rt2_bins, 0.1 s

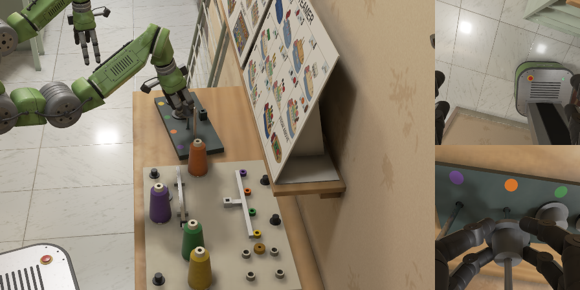R 616 -100 111, 30 4 -95, -10 100 1, 24, tips 18 -20 147, 18 20 147, -18 22 147, -18 -22 147. L 427 309 127, 0 0 -100, 0 -100 0, 126, tips 18 74 147, 18 -74 147, -18 -74 147, -18 74 147. Base. Camera 123 -1537 1144, 31 73 -61, 92 -38 1

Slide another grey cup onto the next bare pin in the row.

0 127 129 117 128 128 128 205 128 128 128 128 128 128 128 128 128 128 128 127 128 128 128 128 128 128 0 128 128 128 128 128 128 128 128 128 128 128 128 128 128 128
